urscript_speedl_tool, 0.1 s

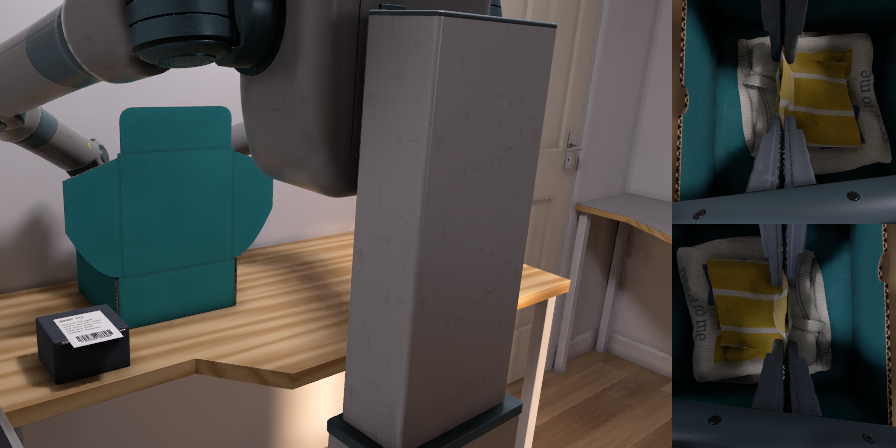R -314 498 1338, -19 93 -31, -48 19 86, 3. L -386 497 1282, 35 93 10, 71 -19 -68, 3. Base. Camera 547, 2 27 96, 100 -6 0

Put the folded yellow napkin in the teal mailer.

speedl(in_tool([0.002, 0.007, 0.001, 0.00, 0.00, 0.00]), a=5) # right
rq_move(229) # right
speedl(in_tool([-0.005, -0.004, -0.001, 0.00, 0.00, 0.00]), a=5) # left
rq_move(237) # left
set_base([0.000, 0.000, 0.00])
